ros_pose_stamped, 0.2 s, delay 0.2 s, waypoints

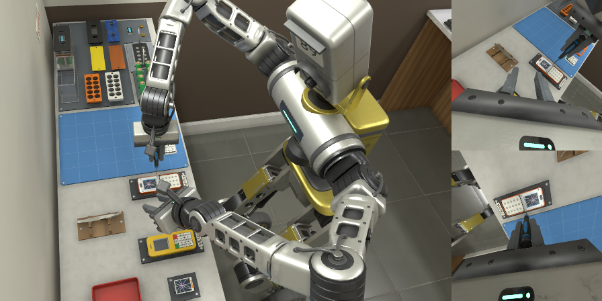R 417 -114 112, 0 0 -100, 99 -16 0, 16. L 461 42 139, 37 -67 -64, -88 -48 0, 34. Base. Camera 572 534 1006, -30 -54 -78, -93 34 12
right_pose: {position: {x: 0.4175, y: -0.1141, z: 0.1123}, orientation: {x: -0.761, y: -0.649, z: -0.001, w: 0.000}}
right_gripper: {position: 0.0157}
left_pose: {position: {x: 0.4608, y: 0.0425, z: 0.1391}, orientation: {x: 0.781, y: -0.461, z: 0.363, w: 0.214}}
left_gripper: {position: 0.0342}
base: {forward: 0.0000, left: 0.0000, turn_left: 0.000}

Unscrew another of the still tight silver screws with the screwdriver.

right_pose: {position: {x: 0.4175, y: -0.1140, z: 0.1063}, orientation: {x: -0.517, y: -0.856, z: 0.004, w: 0.003}}
right_gripper: {position: 0.0003}
left_pose: {position: {x: 0.4612, y: 0.0417, z: 0.1395}, orientation: {x: 0.779, y: -0.460, z: 0.366, w: 0.217}}
